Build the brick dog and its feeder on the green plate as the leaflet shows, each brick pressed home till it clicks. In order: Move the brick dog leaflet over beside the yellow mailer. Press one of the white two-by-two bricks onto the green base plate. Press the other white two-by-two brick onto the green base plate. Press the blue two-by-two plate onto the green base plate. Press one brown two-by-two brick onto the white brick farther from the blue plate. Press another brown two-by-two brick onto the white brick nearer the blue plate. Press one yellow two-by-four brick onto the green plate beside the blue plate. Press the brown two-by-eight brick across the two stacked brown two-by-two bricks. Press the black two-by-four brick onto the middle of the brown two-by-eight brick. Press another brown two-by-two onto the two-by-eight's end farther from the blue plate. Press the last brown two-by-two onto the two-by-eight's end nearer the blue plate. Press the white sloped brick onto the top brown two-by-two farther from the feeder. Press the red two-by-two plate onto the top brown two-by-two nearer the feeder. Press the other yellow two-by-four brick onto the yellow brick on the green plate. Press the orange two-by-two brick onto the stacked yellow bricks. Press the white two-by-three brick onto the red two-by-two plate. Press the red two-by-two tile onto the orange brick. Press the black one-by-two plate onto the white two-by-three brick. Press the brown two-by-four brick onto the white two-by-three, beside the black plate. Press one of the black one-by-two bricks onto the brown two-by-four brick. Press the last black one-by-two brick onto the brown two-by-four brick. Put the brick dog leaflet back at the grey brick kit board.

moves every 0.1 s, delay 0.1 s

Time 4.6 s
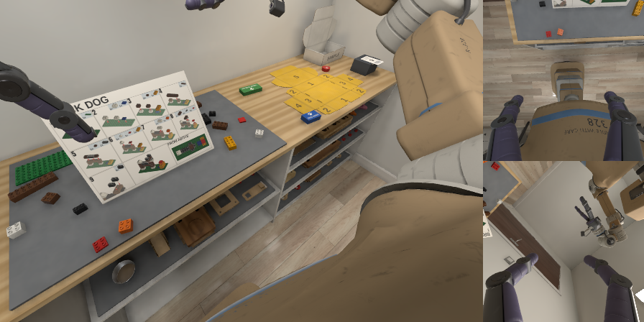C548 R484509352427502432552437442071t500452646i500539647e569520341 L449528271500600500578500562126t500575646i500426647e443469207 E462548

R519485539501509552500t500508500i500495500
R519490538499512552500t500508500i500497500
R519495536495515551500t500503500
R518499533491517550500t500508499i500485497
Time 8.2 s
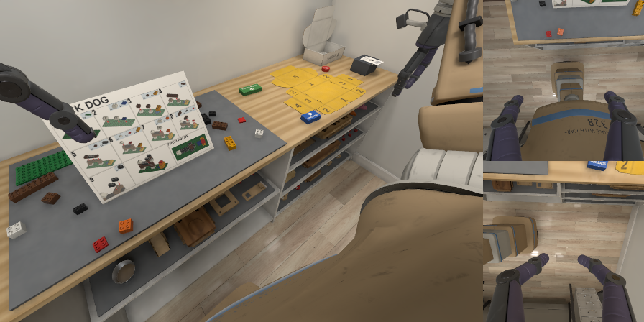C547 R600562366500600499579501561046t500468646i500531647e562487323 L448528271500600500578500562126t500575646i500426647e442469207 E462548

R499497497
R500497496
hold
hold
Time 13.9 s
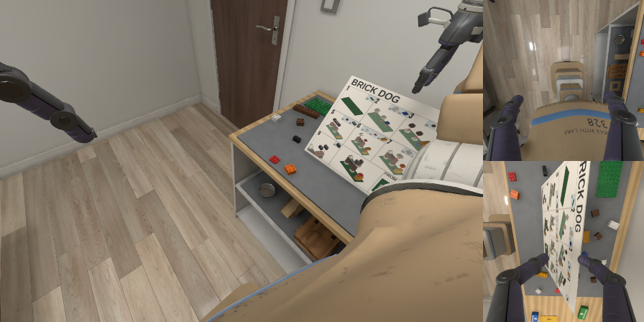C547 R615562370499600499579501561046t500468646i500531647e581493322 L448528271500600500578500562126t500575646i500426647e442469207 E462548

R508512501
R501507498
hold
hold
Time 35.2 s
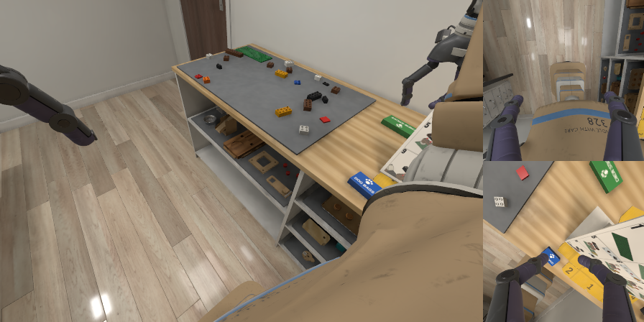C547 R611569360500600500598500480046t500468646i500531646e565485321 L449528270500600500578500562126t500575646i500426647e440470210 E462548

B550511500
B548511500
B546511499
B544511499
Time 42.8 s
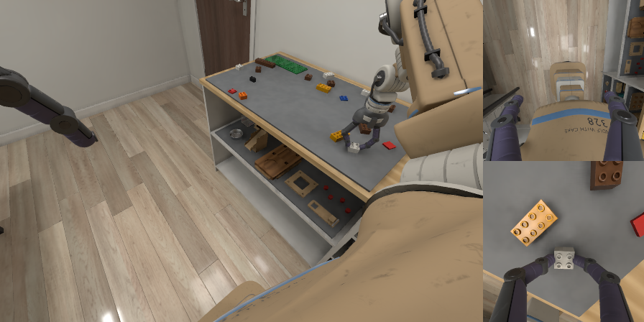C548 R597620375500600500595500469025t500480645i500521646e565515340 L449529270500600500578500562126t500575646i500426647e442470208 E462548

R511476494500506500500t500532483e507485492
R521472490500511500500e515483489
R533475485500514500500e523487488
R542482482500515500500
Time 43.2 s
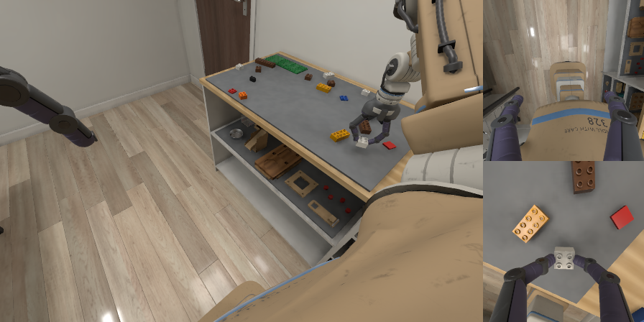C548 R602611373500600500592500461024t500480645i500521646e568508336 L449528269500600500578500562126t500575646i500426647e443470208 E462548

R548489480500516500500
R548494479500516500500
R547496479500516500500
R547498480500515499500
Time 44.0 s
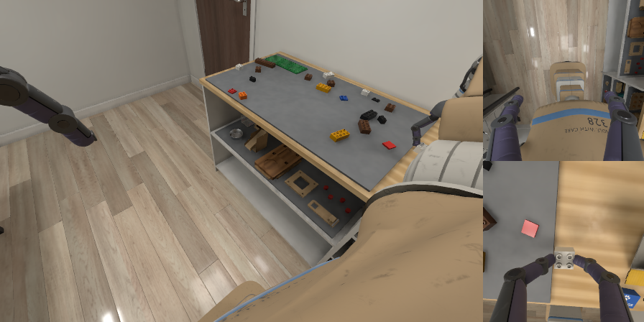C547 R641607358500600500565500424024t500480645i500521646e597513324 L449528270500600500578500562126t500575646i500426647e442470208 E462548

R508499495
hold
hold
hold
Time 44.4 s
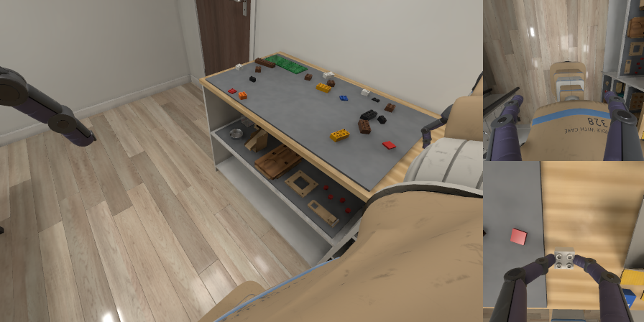C547 R644607357500600500562500422024t500480645i500521646e598514324 L449528270500600500578500562126t500575646i500426647e442470208 E462548

B501500500
B503499500
B506498500
B510497500
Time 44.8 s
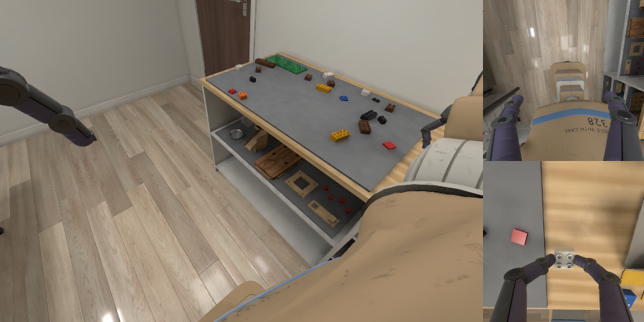C547 R644607357500600500562500422024t500480645i500521646e598514324 L449528270500600500578500562126t500575646i500426647e442470208 E462548

B513496500
B516495500
B519494500
B522493500
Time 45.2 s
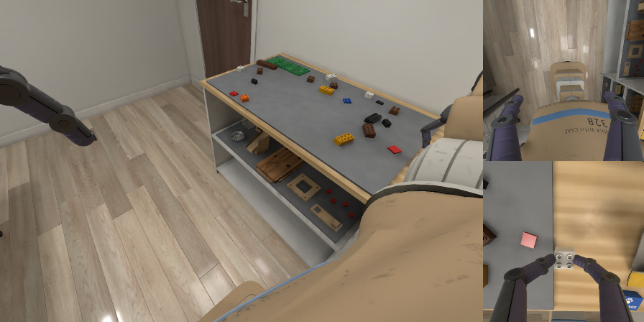C547 R644607357500600500562499422024t500480645i500521646e598514324 L449528270500600500578500562126t500575646i500426647e442470209 E462548

B526492500
B529491501
B531491501
B534490500
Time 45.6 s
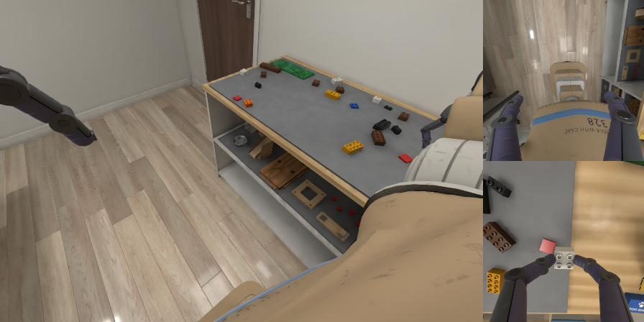C547 R644607357500600500562499422024t500480645i500521646e599514322 L449528270500600500578500562126t500575646i500426647e443470207 E462548

B537489500
B539488500
B542487500
B543487500
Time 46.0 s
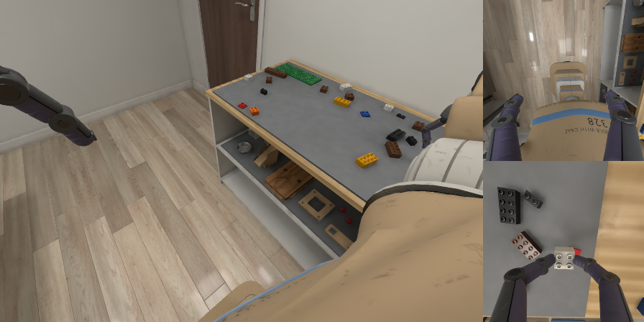C547 R644607357500600500562499422024t500480645i500521646e599514322 L449528270500600500578500562126t500575646i500426647e443470207 E462548

B546486500
B548485500
B549485501
B551485501
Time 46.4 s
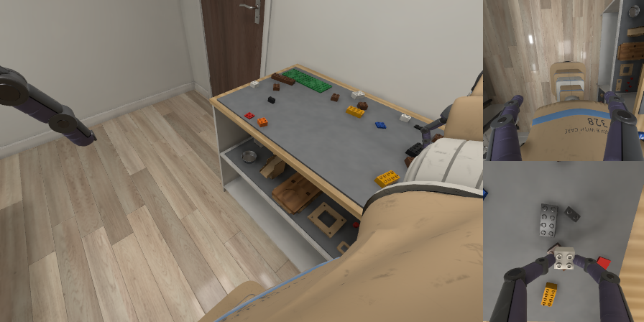C548 R644607357500600500562499422024t500480645i500521646e599514321 L449528270500600500578500562126t500575646i500426647e443470206 E462548

B554484500
B554483500
B554483500
Rt500531484i500454471 B556483501
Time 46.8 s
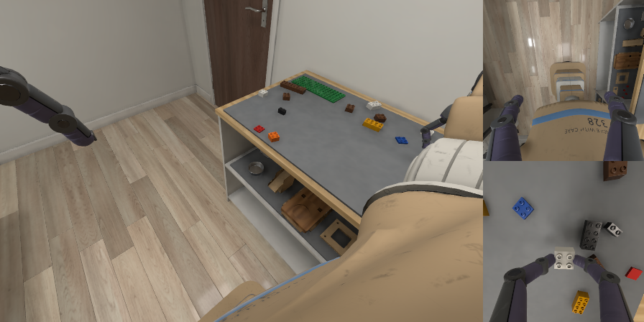C547 R644607357500600500562499422024t500480645i500521646e598514324 L449528270500600500578500562126t500575646i500426647e442470208 E462548

B556483501
B557483500
B556483500
B557482500
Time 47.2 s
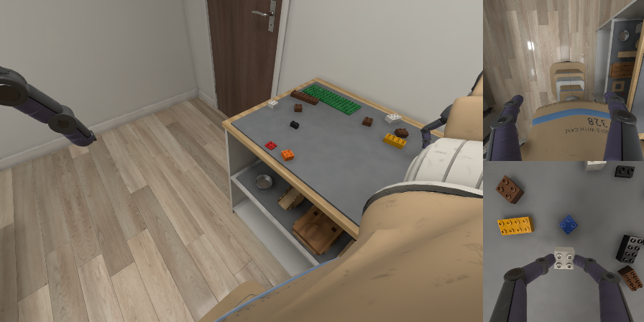C547 R644607357500600500562499422024t500480645i500521646e598514324 L449528270500600500578500562126t500575646i500426647e442470209 E462548

B556483500
B557483500
B555483501
B554483501
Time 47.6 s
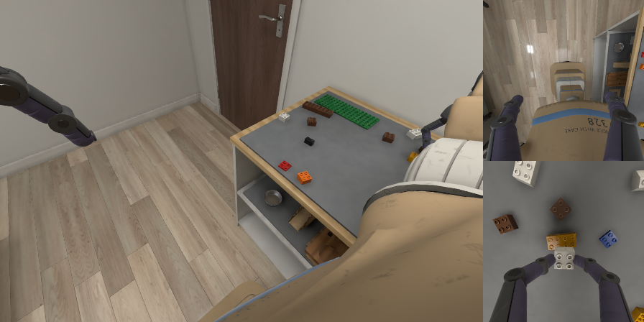C548 R644607356500600500562499422024t500480645i500521646e598514323 L449528270500600500578500562126t500575646i500426647e442470208 E462548

B554484500
B553484500
B550485500
B550485500
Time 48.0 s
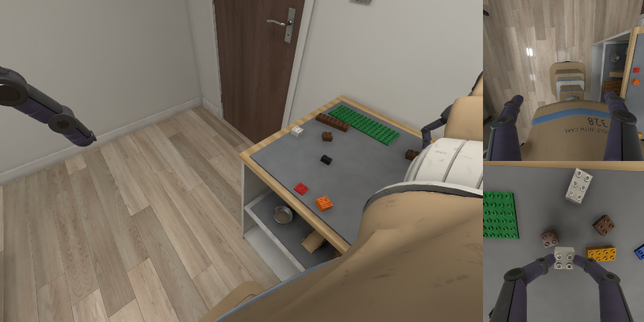C548 R644607357500600500562499422024t500480645i500521646e599514321 L449528270500600500578500562126t500575646i500426647e443470205 E462548

B548485500
B545486501
B544487501
B541488500
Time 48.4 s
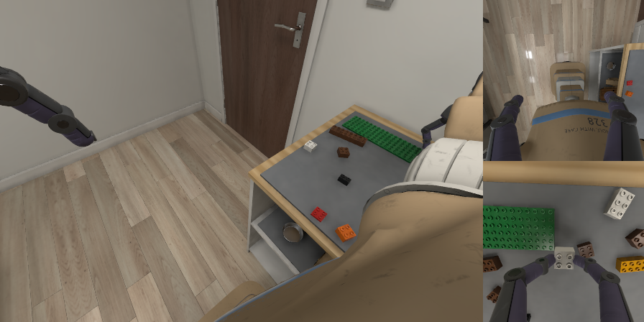C548 R644607356500600500562499422024t500480645i500521646e599514321 L449528270500600500578500562126t500575646i500426647e443470206 E462548

B539488500
B536489500
B534489500
B532490500
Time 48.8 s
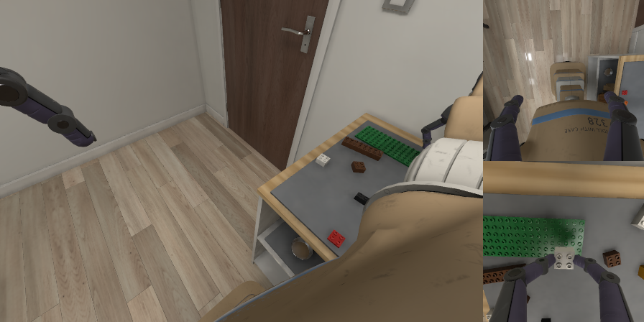C547 R644607356500600500562499422024t500480645i500521646e599514322 L449528270500600500578500562126t500575646i500426647e443470206 E462548

B528491500
B526492500
B522493500
B519494500
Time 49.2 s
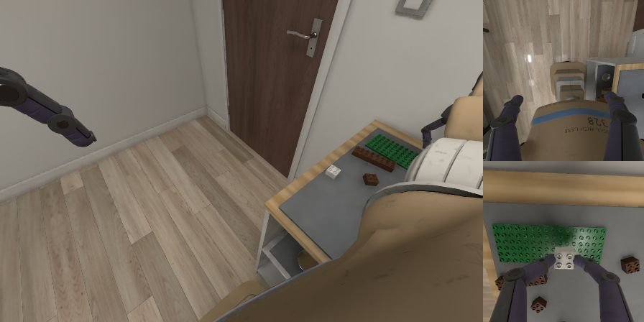C548 R644607356500600500562499422024t500480645i500521646e599514322 L449528269500600500578500562126t500575646i500426647e443470207 E462548

B516495500
B513496500
B509497500
B506498500
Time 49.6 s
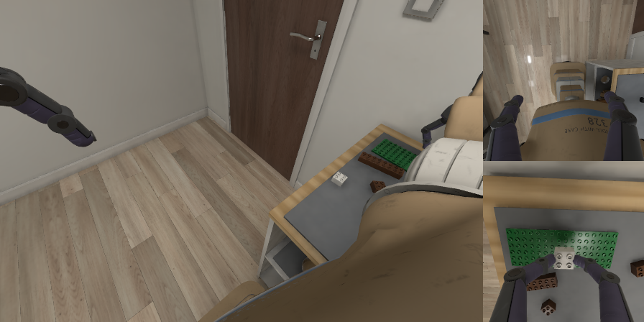C548 R644607356500600500562499422024t500480645i500521646e598514323 L449528269500600500578500562126t500575646i500426647e442470207 E462548

hold
hold
hold
R497501496
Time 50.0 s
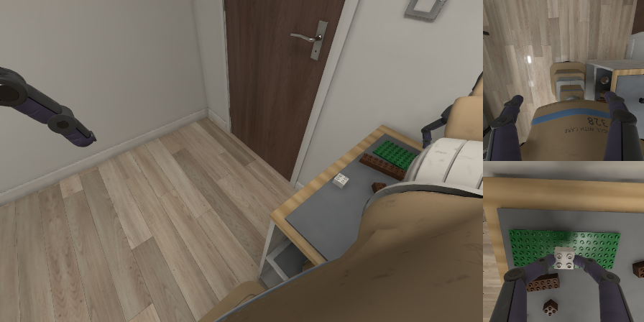C548 R644607356500600500562500422024t500480645i500521646e598514324 L449528269500600500578500562126t500575646i500426647e442470208 E462548

R494505493
R494512493499500500500
R496518494
R498518496499500500500
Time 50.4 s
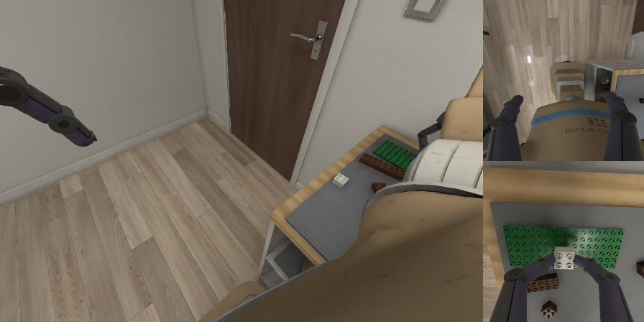C547 R642611355500600499562499422024t500480645i500521646e597514325 L449528270500600500578500562126t500575646i500426647e442470208 E462548

R499512497i500453470
hold
hold
R500498499
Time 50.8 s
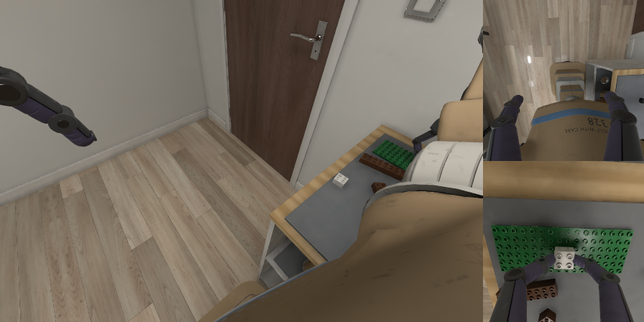C548 R642616354500600498562498422024t500480645i500521646e597517326 L449528270500600500578500562126t500575646i500426647e442470208 E462548

hold
hold
R499501498
R499502498500499500500
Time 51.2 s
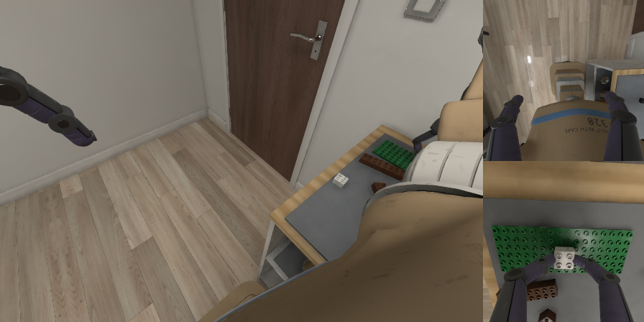C547 R642616354500600498562498422024t500480645i500521646e597518326 L449528270500600500578500562126t500575646i500426647e442470208 E462548

R500502499
R500502499
R500502499
R499501499501500500500
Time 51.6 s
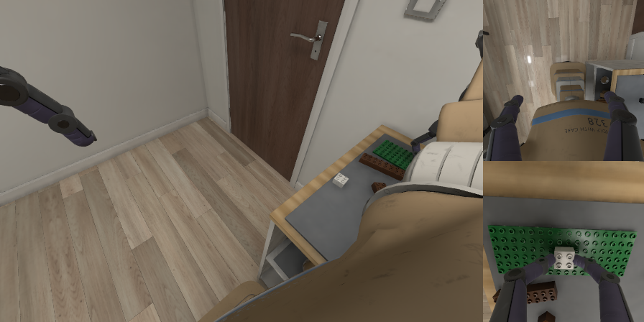C547 R642618354500600498563498422024t500480645i500521646e598519326 L449528270500600500578500562126t500575646i500426647e442470208 E462548

hold
hold
hold
R500503498
R500507498
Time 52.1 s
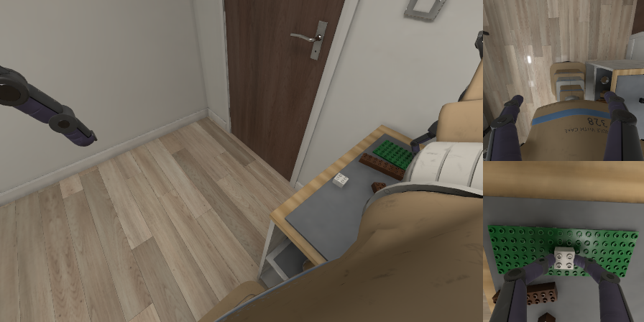C547 R642618354501600498563498422024t500480645i500521646e598519326 L449528270500600500578500562126t500575646i500426647e442470209 E462548

R500509498
R500510498
Rt500532483i500454472
hold
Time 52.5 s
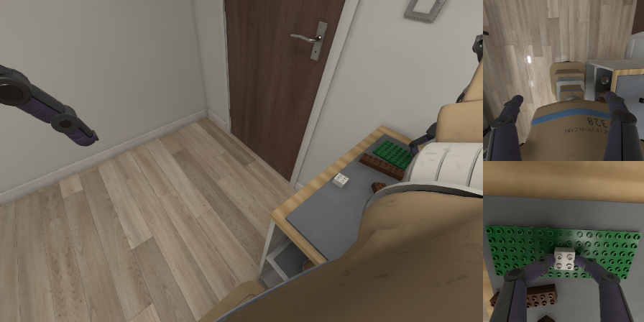C547 R643619355501600499563498422024t500481645i500521645e599521327 L449529270500600500578500562126t500575646i500426647e443470209 E462548

R500504498
R500499498
R500498498
hold
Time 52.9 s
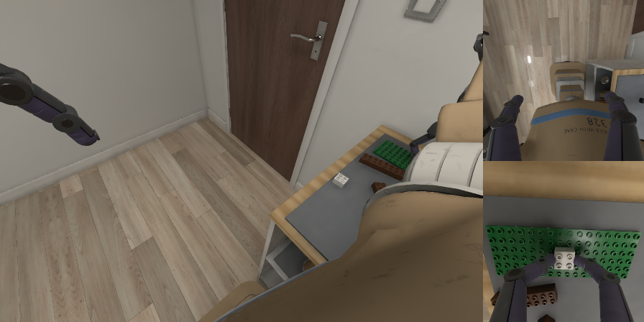C547 R642619354500600498563499422024t500481645i500521645e598520326 L450528270500600500578500562126t500575646i500426647e443470209 E462548

R500499498
hold
R500498498
R500491498
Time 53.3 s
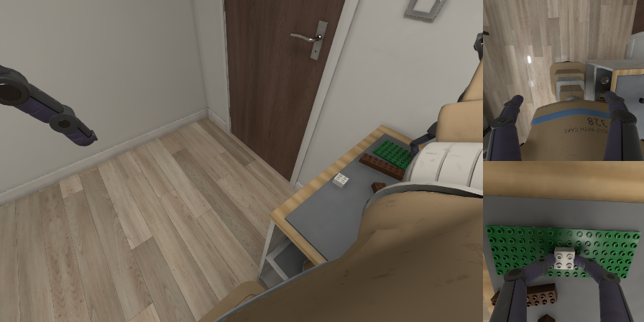C547 R642619354500600498563499422024t500481645i500521645e598520326 L449528270500600500578500562126t500575646i500426647e442470209 E462548

R499482496
R496473486
R492471472
R489478456
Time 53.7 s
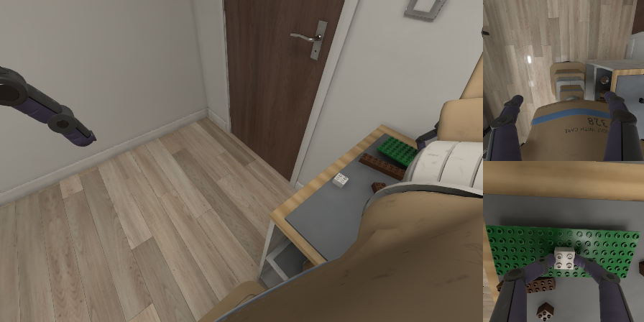C548 R641611350501600499563499422024t500481645i500521646e596514326 L449528270500600500578500562126t500575646i500426647e442470208 E462548

R486489445e486479498
R485495440e490485498
R484498439e494491499
R485500439e498496499
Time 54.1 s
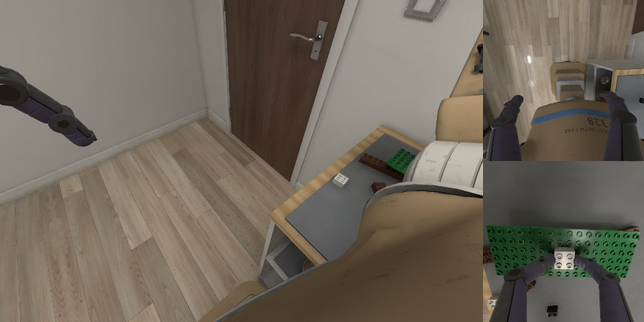C547 R635607328501600499563499422024t500481645i500521646e589504325 L449528270500600500578500562126t500575646i500426647e442470208 E462548

R485501439
R485502444
R487502452499501501500
R491501465
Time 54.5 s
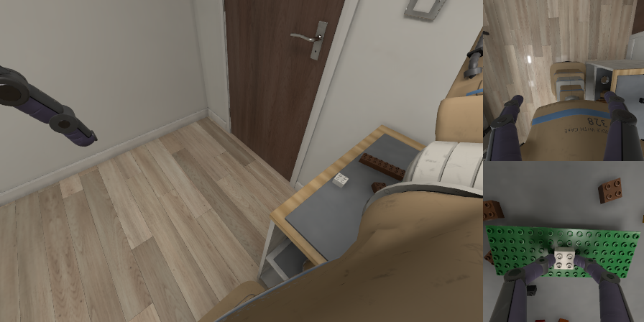C547 R629608304501600499563499422024t500481645i500521646e590504325 L449528270500600500578500562126t500575646i500426647e442470209 E462548

R495500478
R497499489
R499499495
hold
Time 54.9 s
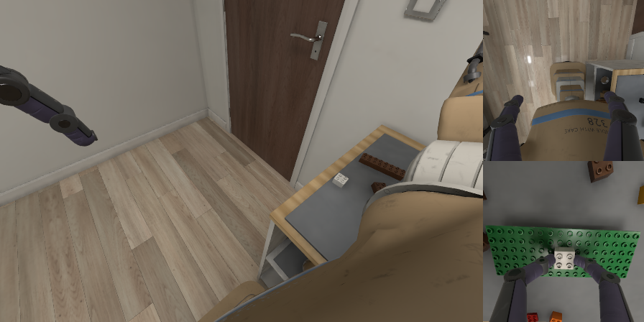C547 R627609296500600499562499422024t500481645i500521646e593505324 L449528270500600500578500562126t500575646i500426647e442470209 E462548

hold
hold
B496505500
B489513500
B482523501
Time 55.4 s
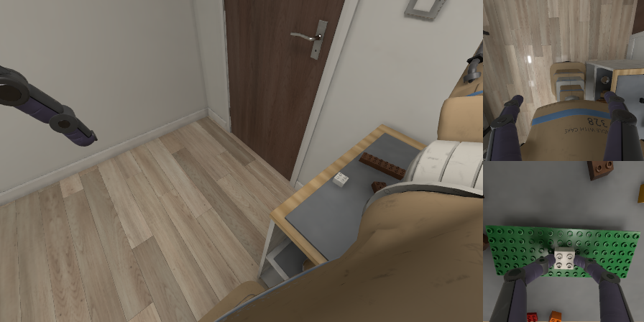C548 R627609295500600498562498422024t500481645i500521646e593505323 L449528270500600499578501562126t500575646i500426647e442470208 E462548

B475531501
R499497497 B468538501
B464543502
B461547502
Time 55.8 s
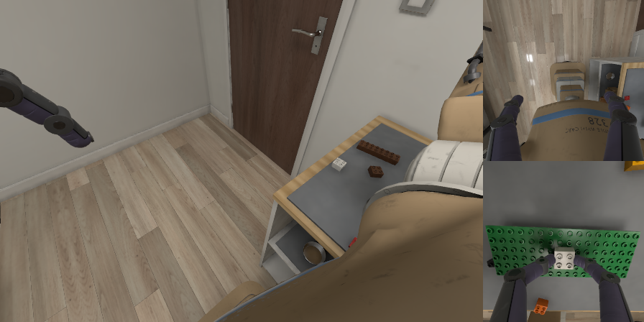C548 R627609295500600498562499422024t500481645i500521646e594505326 L449528269500600500578500562126t500575646i500426647e442470210 E462548

B460548501
B460548501
B463545502
B466541502
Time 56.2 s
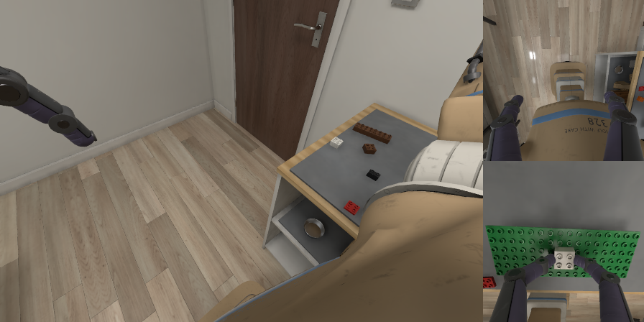C547 R627609296500600498562499422024t500481645i500521646e594505327 L449528270500600500578500562126t500575646i500426647e443470212 E462548

B471535501
B479526500
B486517500
B493508500
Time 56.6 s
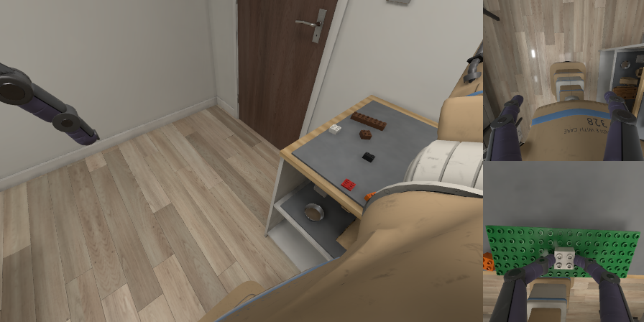C547 R628609296500600499562499422024t500481645i500521646e593506326 L449528270500600500578500562126t500575646i500426647e443470212 E462548

hold
hold
hold
hold
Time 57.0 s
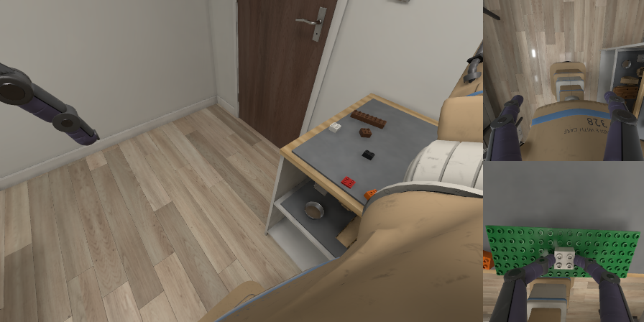C547 R627609296500600498562499422024t500481645i500521646e593506323 L449528270500600500578500562126t500575646i500426647e443470209 E462548

hold
hold
hold
R501503498
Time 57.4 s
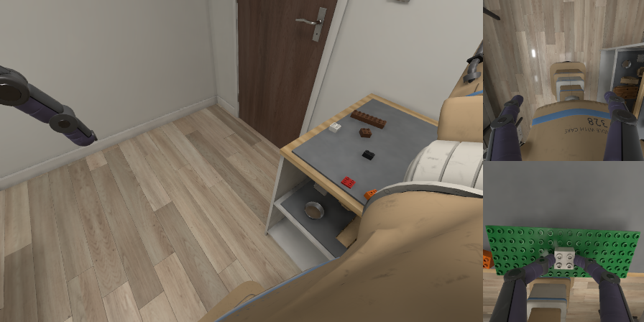C547 R627609296500600498562499422024t500481645i500521646e593505324 L449528270500600500578500562126t500575646i500426647e442470209 E462548

R501508496
R501515496
R501519497
R500516499
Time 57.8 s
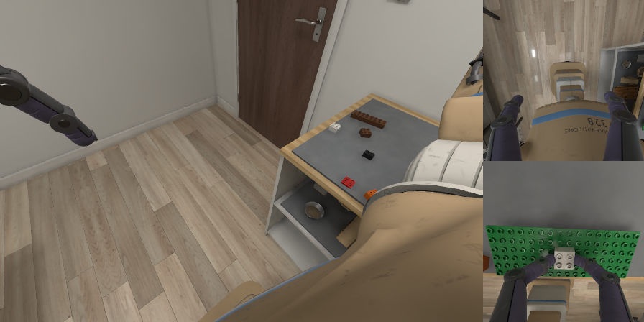C547 R628614295500600498562499422024t500481645i500521646e595508323 L449528270500600500578500562126t500575646i500426647e442470209 E462548

R500510499
R499505499
R500503499
R500501499e500505503
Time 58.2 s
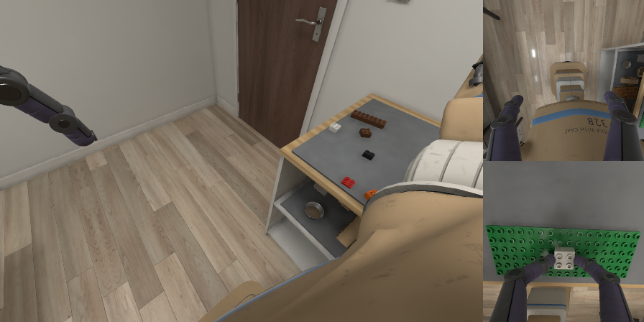C547 R628619295500600498562499422024t500481645i500521645e598512323 L449528270500600500578500562126t500575646i500426647e442470209 E462548

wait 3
Rt500525488i500463481
R500499498t500509497i500486496
Rt500499500i500501500
R500497499t500497500i500503500
